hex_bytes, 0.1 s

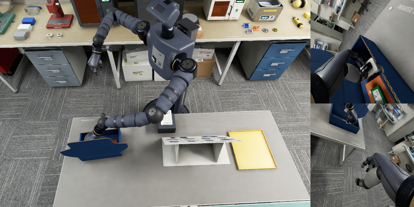R -414 1003 954, 0 100 0, -41 0 -91, 25, tips 15 19 124, 15 75 126, 6 44 74, -10 40 66, -21 39 60. L -395 1146 446, 4 95 -31, 99 0 13, 26, tips 16 -26 125, 23 -68 126, 7 -66 125, -10 -43 56, -22 -41 51. Base. Camera 1186, 0 83 56, 100 0 0

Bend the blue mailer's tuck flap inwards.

800800800800800800BC88008008008008008008008008008008008008008008007DE7FA79880080080071D8008008008008008008007E97FA8018128377F27F67F7800800800
